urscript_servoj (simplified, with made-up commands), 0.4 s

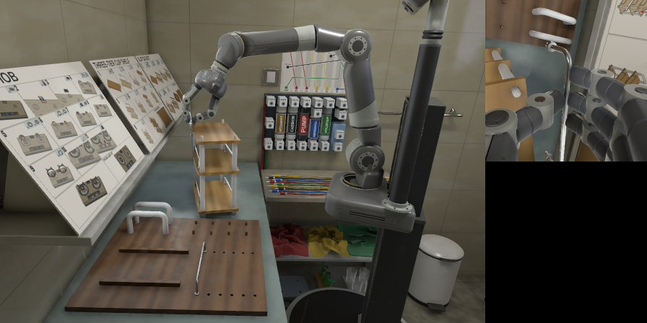R joints -13 8 7 89 -9 61 -32, 642 237 407, 43 28 -86, 72 46 52, 0, tips 0 -13 175, 30 11 178, 0 11 178, -30 10 178. Torso joints 693. Camera 68 1226 647, 34 -88 -33, -93 -37 3
servoj([-0.2263, 0.1424, 0.1217, 1.5601, -0.1625, 1.0693, -0.5624])
rq_move(255)
set_thumb([0.000, -0.013, 0.175])
set_index([0.030, 0.011, 0.178])
set_middle([0.000, 0.011, 0.178])
set_ring([-0.030, 0.010, 0.178])
set_torso([0.693])

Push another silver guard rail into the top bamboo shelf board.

servoj([-0.0740, 0.1573, 0.0705, 1.5315, -0.0429, 1.1450, -0.8691])
set_thumb([0.000, 0.006, 0.165])
set_index([0.030, 0.001, 0.173])
set_middle([0.000, 0.000, 0.174])
set_ring([-0.030, -0.001, 0.174])
